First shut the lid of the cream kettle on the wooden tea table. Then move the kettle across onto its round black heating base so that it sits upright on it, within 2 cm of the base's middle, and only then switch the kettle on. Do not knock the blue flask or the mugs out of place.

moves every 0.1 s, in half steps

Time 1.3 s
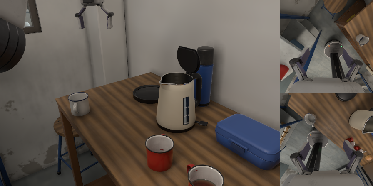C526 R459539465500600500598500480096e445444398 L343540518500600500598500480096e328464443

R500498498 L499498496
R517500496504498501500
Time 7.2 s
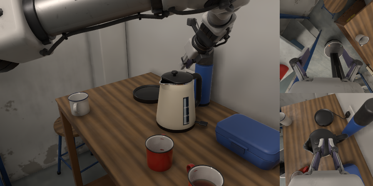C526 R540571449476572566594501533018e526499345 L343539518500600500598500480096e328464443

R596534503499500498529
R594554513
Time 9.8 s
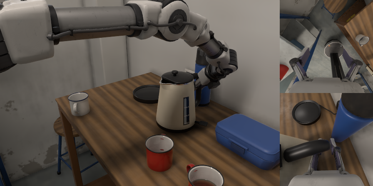C526 R556603471477571567594499533023e513522395 L343540518500600500598500480096e327464443

hold
R495496497500500502500
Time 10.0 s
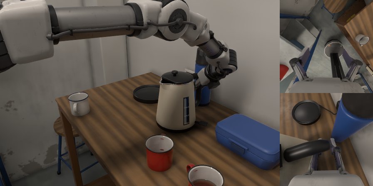C526 R556603471478571567594498533023e513522395 L343540518500600500598500480096e327464443

hold
hold
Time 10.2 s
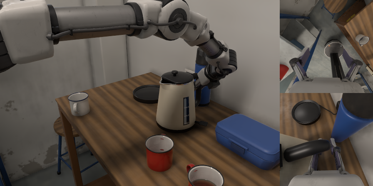C526 R556603471478571567594498533022e513522395 L343539518500600500598500480096e327464443

R495484495496500507500
R495468495496500509500
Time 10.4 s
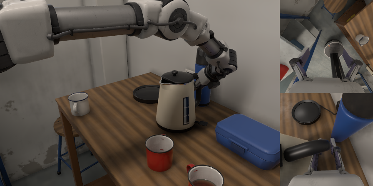C526 R556603470478571567594498533023e513522395 L344540518500600500598500480096e327464443

R495448497
R493432496496502509500
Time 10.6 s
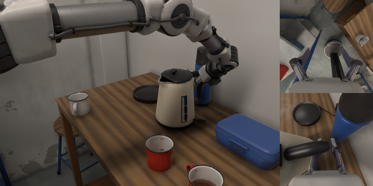C526 R557599471478571567594498533024e514518394 L344540519500600500598500480096e327464443

R490428489
R490438489
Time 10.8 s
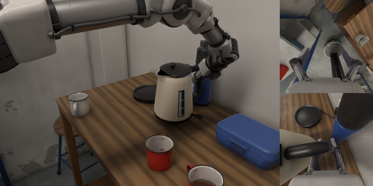C526 R556593471478571567595498532024e515513392 L343540518500600500598500480096e327463443

R492460490
hold
